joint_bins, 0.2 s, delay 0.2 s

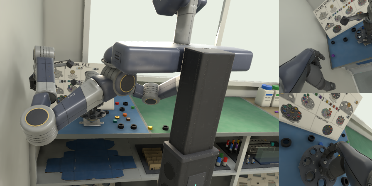R joints -34 62 -50 50 5 -103 99, 500 159 76, 2 4 -100, 81 -58 0, 23, tips 16 25 124, 25 63 126, 7 64 125, -10 43 56, -22 42 51. L joints 103 71 -65 115 77 -83 5, 372 420 217, 0 0 -100, -100 0 0, 54, tips 15 1 124, 15 -94 125, 6 -43 75, -10 -40 66, -21 -39 59. Torso joints 611. Base. Camera -666 556 613, 82 -48 -32, -47 -88 11

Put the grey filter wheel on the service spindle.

127 127 128 127 128 129 129 23 128 128 128 128 128 128 128 128 128 128 128 128 128 128 128 128 128 128 128 128 128 128 145 128 128 128 128 128 128 128 128 128 128 128 128 128 128 128 128 128 128 128
